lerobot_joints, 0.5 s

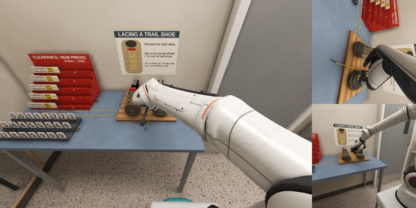R joints -28 -9 121 -30 26 -30, 578 202 116, 48 -36 -80, 56 83 -4, 3, tips 24 49 155, 26 85 157, 9 62 105, -14 57 94, -30 56 84. Torso joints 309. Base. Camera 26 158 587, 78 1 -63, 2 -100 0
{"j1.pos": -27.7, "j2.pos": -9.5, "j3.pos": 120.6, "j4.pos": -30.1, "j5.pos": 25.9, "j6.pos": -30.0, "grip.pos": 2, "thumb_x.pos": 24.4, "thumb_y.pos": 48.8, "thumb_z.pos": 154.8, "index_x.pos": 26.2, "index_y.pos": 85.4, "index_z.pos": 156.7, "middle_x.pos": 8.7, "middle_y.pos": 61.5, "middle_z.pos": 105.3, "ring_x.pos": -14.1, "ring_y.pos": 56.8, "ring_z.pos": 93.6, "little_x.pos": -30.2, "little_y.pos": 56.0, "little_z.pos": 84.2, "t1.pos": 309.5, "forward.pos": 0.0, "left.pos": 0.0, "turn_left.pos": 0.0}

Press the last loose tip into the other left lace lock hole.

{"j1.pos": -19.0, "j2.pos": -9.1, "j3.pos": 120.0, "j4.pos": 15.0, "j5.pos": 35.5, "j6.pos": -76.4, "grip.pos": 2, "thumb_x.pos": 24.3, "thumb_y.pos": 48.7, "thumb_z.pos": 154.8, "index_x.pos": 25.1, "index_y.pos": 85.4, "index_z.pos": 156.7, "middle_x.pos": 8.6, "middle_y.pos": 61.6, "middle_z.pos": 105.5, "ring_x.pos": -14.1, "ring_y.pos": 57.3, "ring_z.pos": 93.2, "little_x.pos": -29.8, "little_y.pos": 56.0, "little_z.pos": 84.4, "t1.pos": 309.5, "forward.pos": 0.0, "left.pos": 0.0, "turn_left.pos": 0.0}
